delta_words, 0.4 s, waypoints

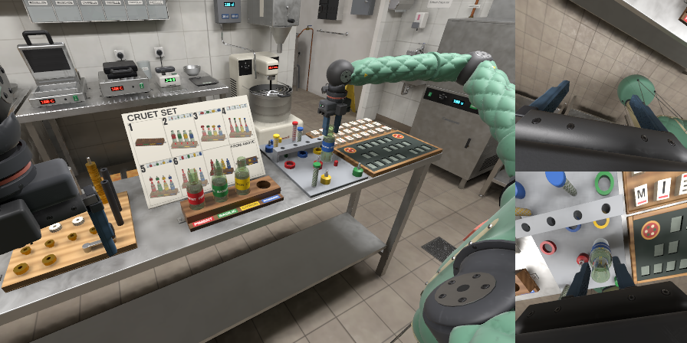R 274 412 918, 0 100 0, 88 0 47, 41. L -235 259 192, 0 100 0, 77 0 64, 110. Base. Camera 1402, 0 54 84, 100 0 0

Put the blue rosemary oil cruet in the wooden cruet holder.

R right 0 cw 1 close 40 L right 0 tipaway 0 B500500500
